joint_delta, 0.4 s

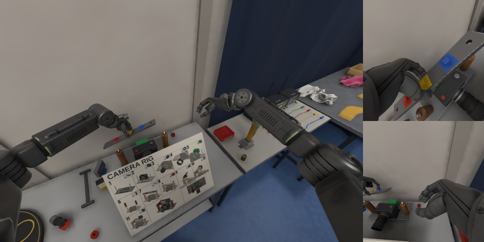R joints 66 26 -64 66 95 -48 18, 644 -22 1120, -24 64 -73, 94 34 -1, 20, tips 12 23 105, 20 55 105, 5 56 105, -9 33 56, -19 34 49. L joints 53 55 -63 82 62 -56 50, 586 323 1001, -13 -30 -94, -93 -29 22, 35, tips 12 -16 104, 20 -63 105, 5 -64 106, -8 -36 47, -18 -35 43. Torso joints 882. Base. Camera 137 11 1555, 71 8 -70, 11 -99 0

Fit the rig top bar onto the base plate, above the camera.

R499501500501500500500500t499500499i500500500m500499500r500501499l500500499 L604356397408430299638485t503482496i499508499m500510497r500501500l500500500 B500500500
